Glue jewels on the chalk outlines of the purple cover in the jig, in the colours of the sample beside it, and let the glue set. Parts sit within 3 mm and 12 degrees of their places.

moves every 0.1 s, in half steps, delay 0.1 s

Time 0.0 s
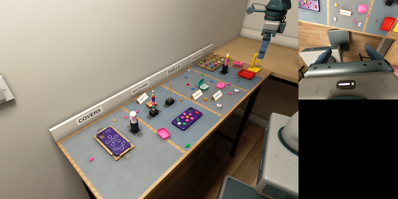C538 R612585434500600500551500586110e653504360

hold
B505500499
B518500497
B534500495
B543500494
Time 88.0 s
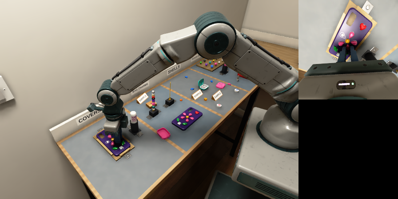C538 R462648377500600500516500599013e537543370

R500506500500500500504
hold
hold
hold
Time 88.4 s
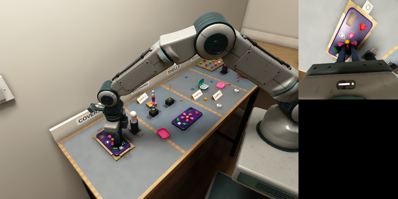C538 R462649377500600500516500599017e536543370

hold
R501486498
R501468498
R503440503500502500500e520472491
R508420506500506500500
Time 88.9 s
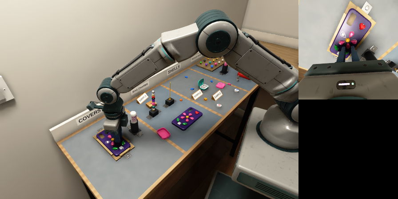C538 R463643377500600500517500599017e539540370

R520398514500510500500
R538388529500512500500
R563402547500514500500
R583428560500514500500
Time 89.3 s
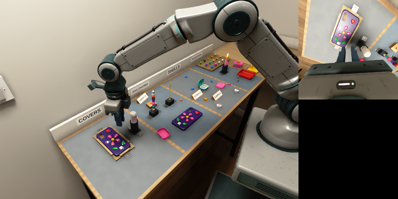C538 R470622382499600500524500597017e550527371

R598462570500514497500
R604488578500514497500
R607508578500516500500
R607514578500516500500
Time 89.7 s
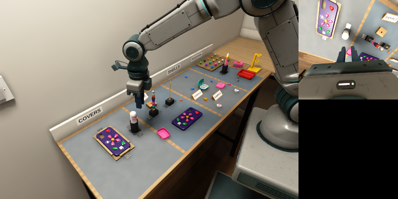C538 R491618397500600500534500594017e565516375

R607516578500514500500
R607518578501514498500
R607520578501514498500
R607518578501514498500
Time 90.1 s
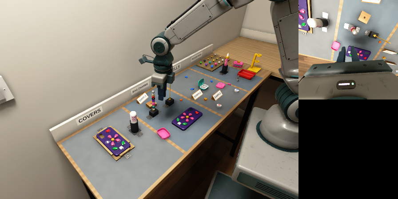C538 R513622413500600500544500590017e576510380

R607518578500514500500
R607518578500514500500
R607518578500514500500
R607518578501514498500
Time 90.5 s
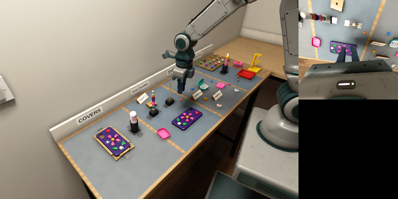C538 R535625428499600500553501585017e584508385

R607518578501514498500
R607518578500514497500
R606518579500514500500
R607520578500516500500
